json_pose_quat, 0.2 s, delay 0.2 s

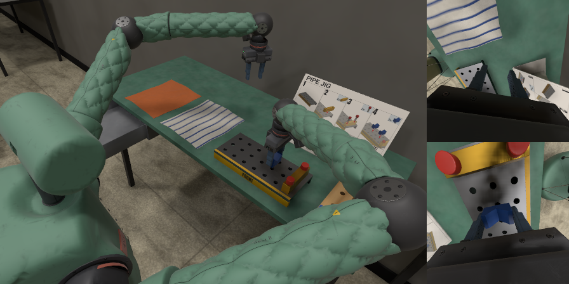R 751 43 956, 0 0 -100, -97 -26 0, 56. L 861 348 1130, 0 0 -100, 96 -27 0, 46. Base. Camera 141 -471 1665, 42 64 -64, 85 -52 4
{"right": {"position": [0.751, 0.043, 0.956], "rotation": [0.000, -0.794, 0.608, 0.001], "gripper": 0.056}, "left": {"position": [0.861, 0.348, 1.130], "rotation": [0.001, 0.796, 0.606, 0.001], "gripper": 0.046}, "base": [0.000, 0.000, 0.000]}

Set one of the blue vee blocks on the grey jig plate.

{"right": {"position": [0.753, 0.042, 0.947], "gripper": 0.046}, "left": {"position": [0.861, 0.349, 1.130]}}
